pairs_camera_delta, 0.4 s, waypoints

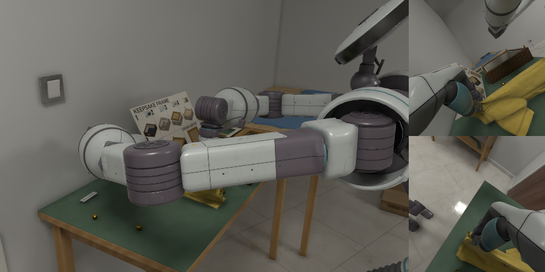R 35 157 1133, 20 72 67, -43 68 -60, 0, tips 21 50 153, 30 61 154, 8 63 155. L -223 102 1259, 19 71 68, -44 68 -59, 0, tips 21 -45 154, 30 -63 155, 4 -62 154. Base. Camera 637, 3 -94 -34

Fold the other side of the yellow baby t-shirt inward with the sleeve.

R: position x=-8 y=+19 z=-9 rotation rx=+1.2 ry=+0.1 rz=-0.2 thumb thumb_x=+7 thumb_y=+43 thumb_z=-23 index index_x=-2 index_y=-30 index_z=-16 middle middle_x=-1 middle_y=-16 middle_z=-9 | L: position x=-8 y=+19 z=-8 rotation rx=+1.2 ry=+0.1 rz=-0.3 thumb thumb_x=+6 thumb_y=-49 thumb_z=-25 index index_x=-2 index_y=+33 index_z=-17 middle middle_x=+3 middle_y=+15 middle_z=-9 | base forward=+0 left=+0 turn_left=+0.0
